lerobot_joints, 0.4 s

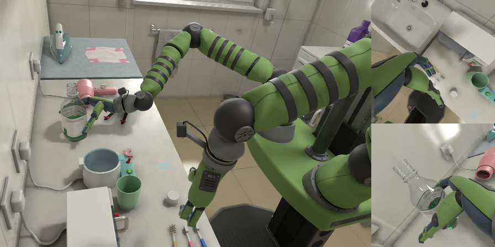R joints 43 60 48 103 10 -54 7, 831 -282 77, 81 44 -39, 50 -86 6, 116, tips 15 -24 142, 23 106 144, 6 107 144. L joints -29 21 -30 102 -7 54 74, 588 195 200, -13 -61 -78, -34 -71 62, 73, tips 15 3 145, 23 -85 144, 6 -85 143. Torso joints 460. Camera 822 614 704, -35 -75 -56, -94 32 15
{"right_j1.pos": 43.5, "right_j2.pos": 59.7, "right_j3.pos": 48.0, "right_j4.pos": 103.4, "right_j5.pos": 9.8, "right_j6.pos": -54.1, "right_j7.pos": 7.4, "right_grip.pos": 98, "right_thumb_x.pos": 15.1, "right_thumb_y.pos": -24.3, "right_thumb_z.pos": 142.2, "right_index_x.pos": 22.8, "right_index_y.pos": 106.5, "right_index_z.pos": 144.1, "right_middle_x.pos": 5.9, "right_middle_y.pos": 107.3, "right_middle_z.pos": 143.8, "left_j1.pos": -29.3, "left_j2.pos": 21.4, "left_j3.pos": -30.2, "left_j4.pos": 101.8, "left_j5.pos": -7.2, "left_j6.pos": 54.2, "left_j7.pos": 73.8, "left_grip.pos": 61, "left_thumb_x.pos": 14.7, "left_thumb_y.pos": 2.6, "left_thumb_z.pos": 144.7, "left_index_x.pos": 22.8, "left_index_y.pos": -84.8, "left_index_z.pos": 143.7, "left_middle_x.pos": 6.4, "left_middle_y.pos": -84.9, "left_middle_z.pos": 143.2, "t1.pos": 459.8}

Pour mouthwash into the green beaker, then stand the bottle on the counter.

{"right_j1.pos": 45.8, "right_j2.pos": 57.2, "right_j3.pos": 48.7, "right_j4.pos": 107.2, "right_j5.pos": 9.7, "right_j6.pos": -54.6, "right_j7.pos": 8.3, "right_grip.pos": 100, "right_thumb_x.pos": 15.2, "right_thumb_y.pos": -27.3, "right_thumb_z.pos": 141.2, "right_index_x.pos": 22.8, "right_index_y.pos": 110.5, "right_index_z.pos": 144.1, "right_middle_x.pos": 5.9, "right_middle_y.pos": 110.3, "right_middle_z.pos": 143.8, "left_j1.pos": -29.4, "left_j2.pos": 21.4, "left_j3.pos": -30.2, "left_j4.pos": 101.8, "left_j5.pos": -7.2, "left_j6.pos": 54.2, "left_j7.pos": 73.8, "left_grip.pos": 62, "left_thumb_x.pos": 14.8, "left_thumb_y.pos": 2.7, "left_thumb_z.pos": 144.7, "left_index_x.pos": 22.8, "left_index_y.pos": -84.9, "left_index_z.pos": 143.7, "left_middle_x.pos": 5.9, "left_middle_y.pos": -85.6, "left_middle_z.pos": 143.2, "t1.pos": 459.8}
